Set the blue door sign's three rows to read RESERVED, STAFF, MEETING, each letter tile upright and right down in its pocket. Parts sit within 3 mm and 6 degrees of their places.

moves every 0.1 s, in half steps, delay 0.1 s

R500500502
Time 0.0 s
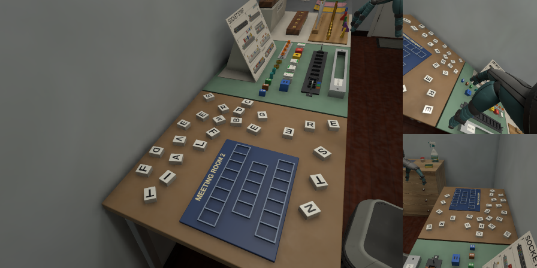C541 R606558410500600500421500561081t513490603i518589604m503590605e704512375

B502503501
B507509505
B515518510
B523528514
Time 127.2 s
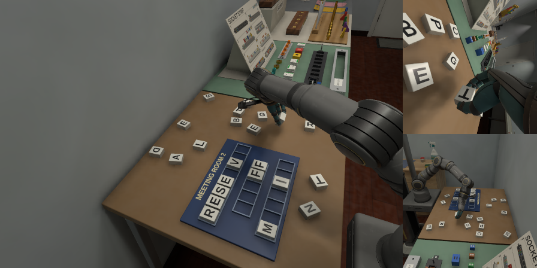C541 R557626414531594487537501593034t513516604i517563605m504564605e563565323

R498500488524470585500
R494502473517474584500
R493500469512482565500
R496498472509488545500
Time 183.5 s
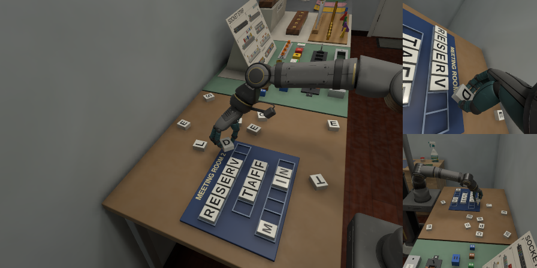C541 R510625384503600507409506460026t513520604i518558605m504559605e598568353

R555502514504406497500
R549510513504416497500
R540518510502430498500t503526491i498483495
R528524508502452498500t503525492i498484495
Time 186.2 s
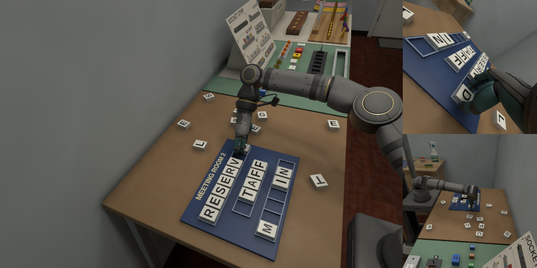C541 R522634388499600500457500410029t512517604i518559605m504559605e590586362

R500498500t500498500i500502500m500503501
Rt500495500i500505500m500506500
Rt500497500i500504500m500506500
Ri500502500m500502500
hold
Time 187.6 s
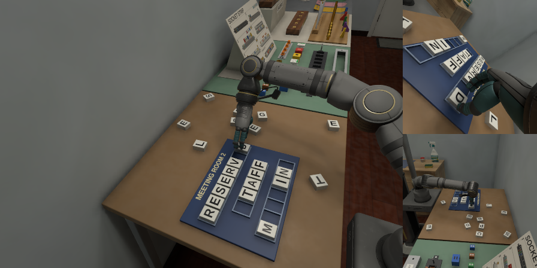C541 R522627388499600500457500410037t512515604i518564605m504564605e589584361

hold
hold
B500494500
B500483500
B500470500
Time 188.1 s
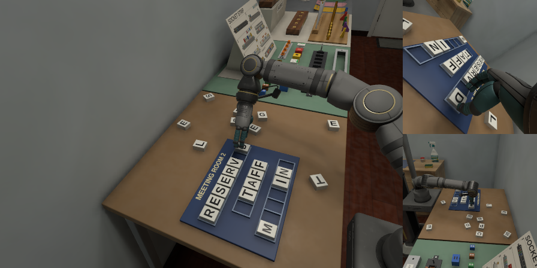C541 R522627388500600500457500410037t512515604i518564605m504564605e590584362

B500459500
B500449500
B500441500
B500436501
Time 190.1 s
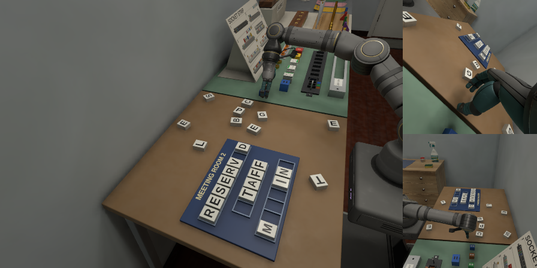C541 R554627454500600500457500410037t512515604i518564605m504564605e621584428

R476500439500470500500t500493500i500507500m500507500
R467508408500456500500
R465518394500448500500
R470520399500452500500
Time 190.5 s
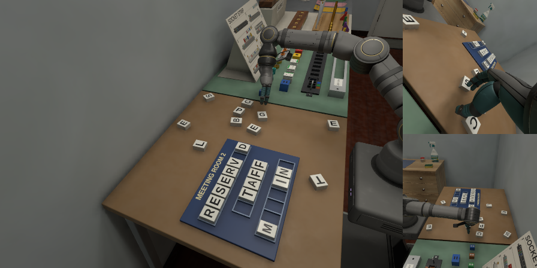C541 R550627443500600500476500403049t512509604i518570605m504570605e619583427

R478514428500466500500
R487508457498480500500
R495502483498490500500
hold
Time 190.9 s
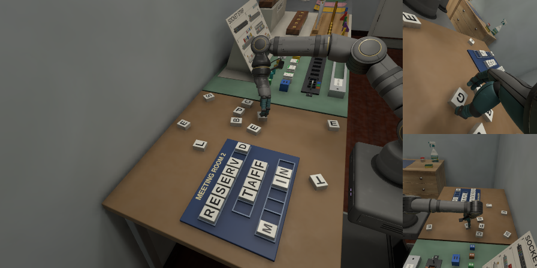C541 R546630431500600500496500400050t512508604i518571605m504571605e616581425

hold
hold
R500512502
R500524502
R500530502
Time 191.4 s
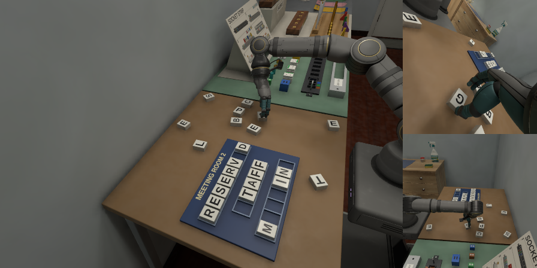C541 R546630430499600500497500400050t512508604i518571605m504571605e615582425

R500526500t500504500i500497500m500497500
R500518500t500509500i500491500m500492500
Rt500512500i500488500m500488500
Rt501509499i499495499m500498499
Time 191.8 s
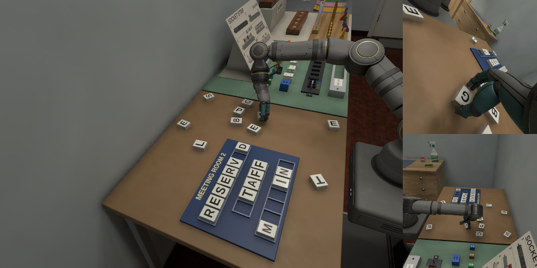C541 R546635430500600499497499400044t512511605i518568605m504568605e615583426

Rt502520495i499489497m500495498
Rt503533489i499481495m500492497
Rt503533488i499478494m500489497
Rt503533487i499476493m500487496
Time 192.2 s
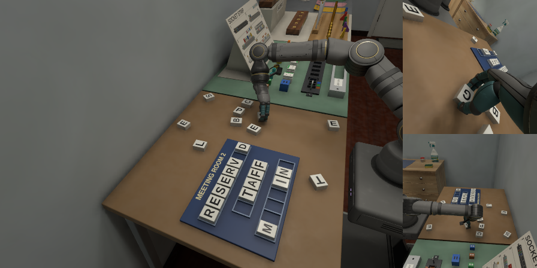C541 R546635431500600500497500400034t513517604i518564605m504565605e615584426

Rt504533487i500475493m500486496
hold
R500498500i500476493m500487497
R500488500t503532488i499478494m500488497
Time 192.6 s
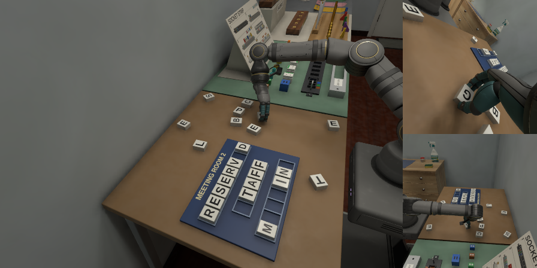C541 R546635431500600500497500400034t512517604i518563605m504564605e615583426

R500474498t503530489i499479494m500489497
R500462490500494500500t503528491i499480495
R502456473502486500500t503526492i499481496m500490498
R506458438502466502500i499482496
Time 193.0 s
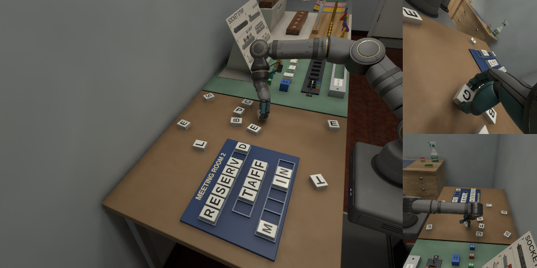C541 R546632430499600500497500400034t512517604i518563605m504564605e615582425

R509462401503448504500t503525493i499483496m500491498e501470484
R512474374503432506500t502524493
R513484362503426506500t502523493i499484496
R514492358501424506500
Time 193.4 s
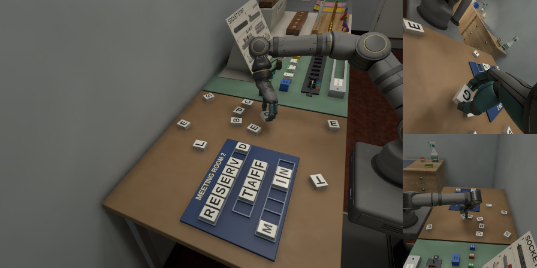C541 R547625415497600501525502403034t512517604i518563605m503564605e615577422

R514496356499422506500
R514498358499424506500t502526492i500482495
R514502362499426506500
R513510378497434507500
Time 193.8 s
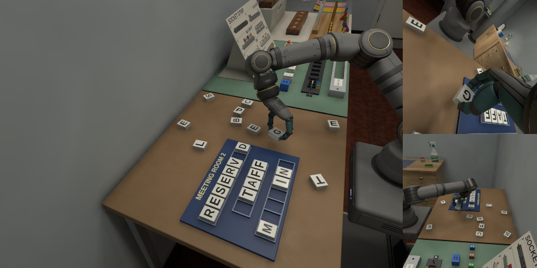C541 R549624390493600500567505426034t512517604i517563605m503564605e610573417

R511518401497446505500
R506524436496464503500
R502524463498480502500
R502520486
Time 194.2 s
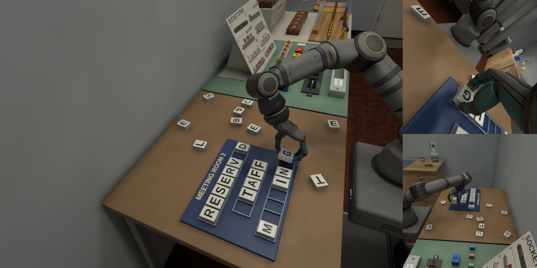C541 R551627371491599496588506453034t512517604i518563605m503564605e603573412

R501514496
hold
R500502502500500500500
hold
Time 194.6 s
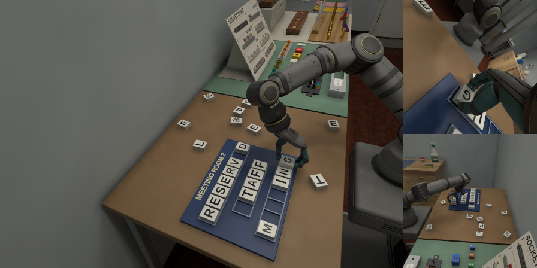C541 R551630368490599495590507457034t512517604i518563605m503564605e602574411

hold
R500506502498500500500
R501510504496502503500
R505512505
R507508507500502500500
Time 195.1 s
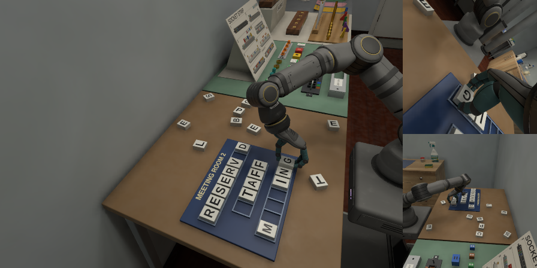C541 R551631369490599494590507456034t512517604i518563605m503564605e602575412

R505506503503500493500
R498504500506500485500
R496508499507500483500
R496512499508500485500t504528491m500491497
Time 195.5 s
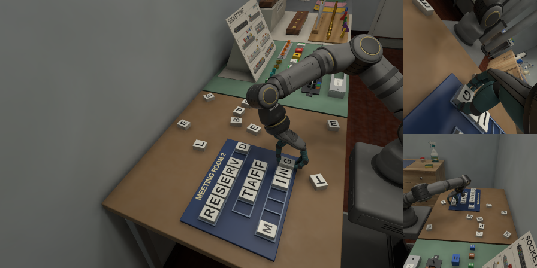C541 R552632369493600495590504456034t511516604i518563605m503563605e601575412

R496512499
R496512499
R498508500
Rt502522494i500486497m500493498
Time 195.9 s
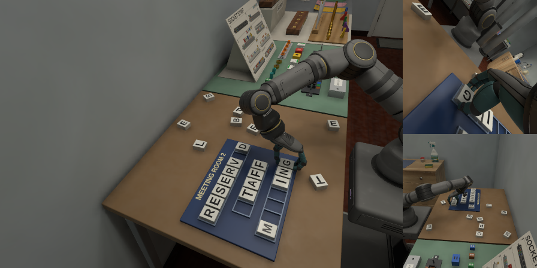C541 R551634369500600499590500456034t512516604i518563605m503563605e597577409

Rt501508499i500495500m500497500
Rt500499500i500501500m500501500
R500502500t500499500
R498498500t500498500i500502500m500502500
Rt500498500i500502500m500503501
Rt500495500i500505500m500505501
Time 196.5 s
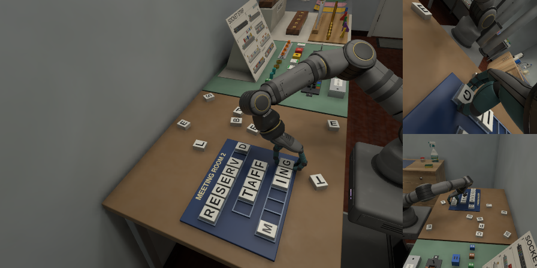C541 R551634369500600499590500456039t512514604i518565605m503566605e597577409

R500498502t501496500
Ri500502500m500502500
Rt501500500i500499500m500499500
R500498500t500499500i500500501m501500500
R502488500t500499500m500501500
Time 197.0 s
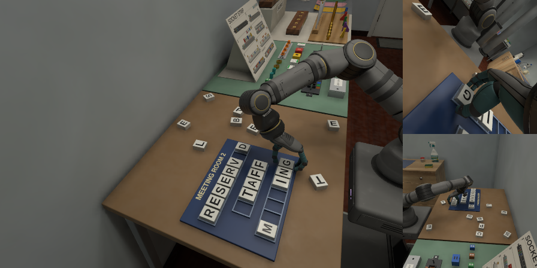C541 R551634369500600499590500456046t512510604i518569605m503569605e597577409

R502478498502500500500t500504500i500497500m500497500
R502472498t500510500i500491499m500491500
R500474498t500512500i500488499m500488500
R500482500t500503500i500498500m500499500
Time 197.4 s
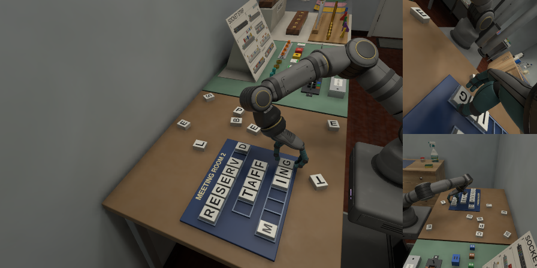C541 R551630368500600500590500456036t512515604i518563605m504564605e598576409

R500488502t501513497i500491498m500496498
Rt500502500i500497500m500496500
Rt500502500i500496500m500496500
Rt500499501m500497501
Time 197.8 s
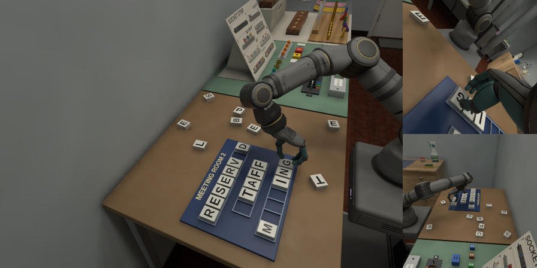C541 R551628368500600500590500456021t513523604i518556605m504558605e598575408

R500502500t501509498i500494499m500498499
R500504500t500500501i500500501m500499500e497510505
R500506500t501506498i500496499m500497499e497510505
Rt500496501i500503501m500500501
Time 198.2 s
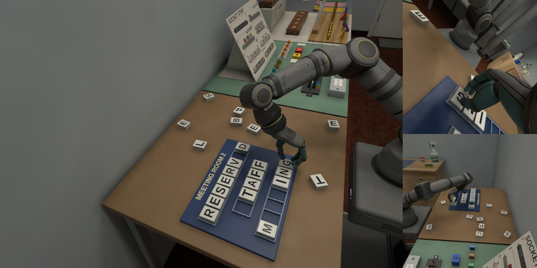C541 R551629368500600500590500456016t513526604i518554605m504556605e598575408

R500502502i500502500
hold
hold
hold
R500504500
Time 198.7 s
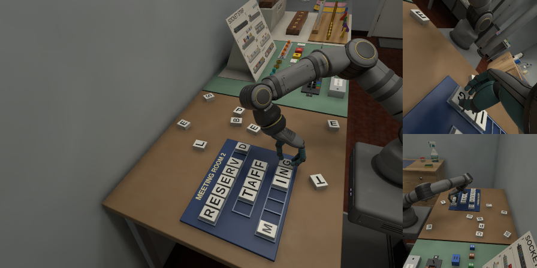C541 R551629368500600500590500456020t513523604i518556605m504556606e598576409

R500508500
R500512500
R500512502
R502510502
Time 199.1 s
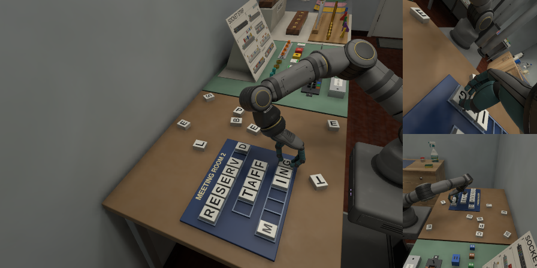C541 R551631368500600500590500456020t513523604i518556605m504556605e597577409

R500510502
hold
Rt500501500
Ri500501501
hold
Rt500502500
R500508502t500499500i500505501m500505500
R500502502t500492500i499512501m500512500
R500496502t500487499i499517500m500516499
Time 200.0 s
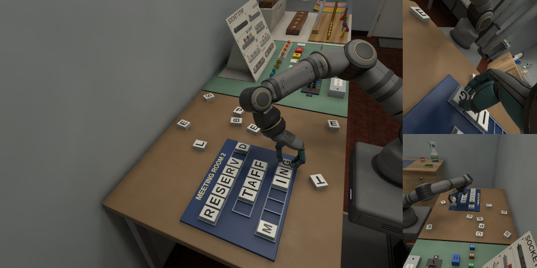C541 R551631368500600499590500456021t513522605i518555605m504556605e597577409

R500486502500500500500t500490500i500519500m500515500
R500480500t500495500i500508499m500504500
R500480500i501499500m500498501
R500488500i500496500
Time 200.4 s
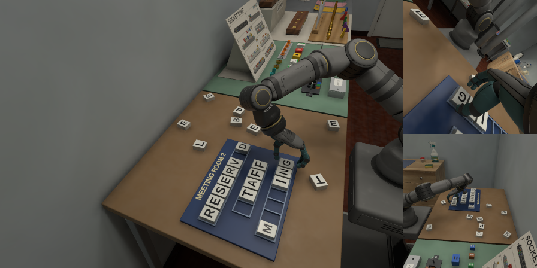C541 R551629368500600500590500456048t513511605i517572605m503572605e598576409

R500492502
R500496502i500498500m500499500
hold
hold
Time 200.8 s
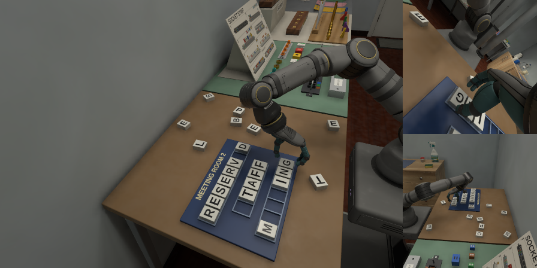C541 R551628368500600500590500456045t513511605i517568605m504568606e598576408

R511492506500508500500
R527486516500516500500t500497500i500503500m500503500
R563486537500538500500
R594492558500558500500i500503500
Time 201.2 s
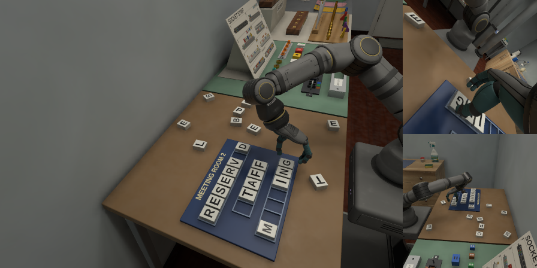C541 R554626370500600500587500450047t513510605i518569605m504569605e600574410

R620498578500576500500
R628500589500586498500
R627502597500588498500e707472504
R624502602500588498500
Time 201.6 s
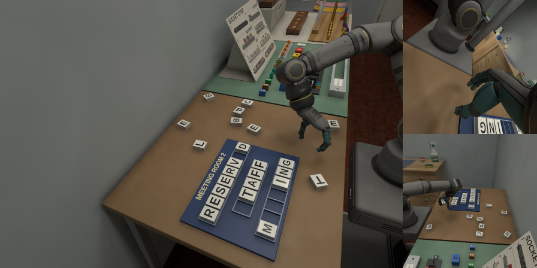C541 R574626383499600500556500417050t512508605i518571605m503571605e628565417

R619506609500588498500
R611512610500586498500
R593518603500576498500
R575520587500562498500
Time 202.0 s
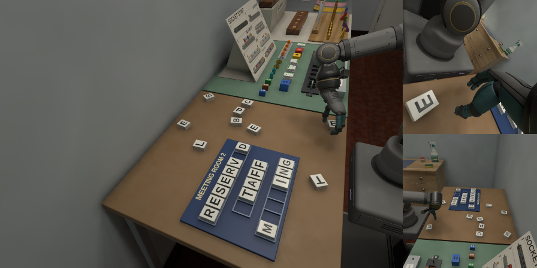C541 R595627402499600500506500400050t513508605i518571605m503571605e662565412

R548516561500542498500
R526510538500524500500
R511504517
hold
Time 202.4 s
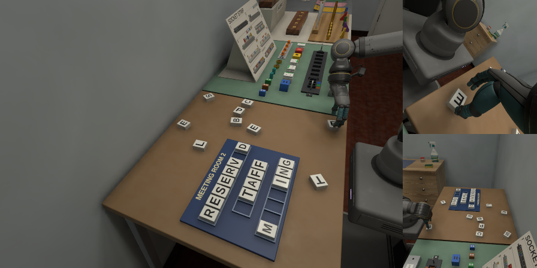C541 R603630412499600499481499402050t513508605i518571605m503571605e674567406

hold
hold
R498512500
R496524501e493496505
R496530503
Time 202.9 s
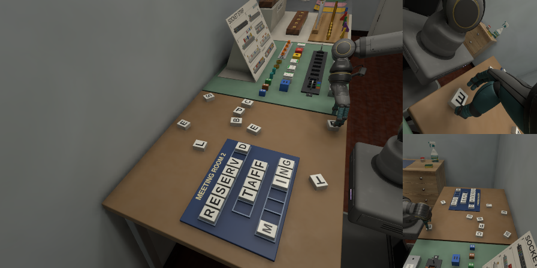C541 R604630413499600500480500402050t512508605i518571605m503571605e675568406

R498526502t500503500i500497500m500497500
R498518500t500508500i500491500m500491500
Rt500505500i500494500m500494500
Rt501510499i500494500m500497499
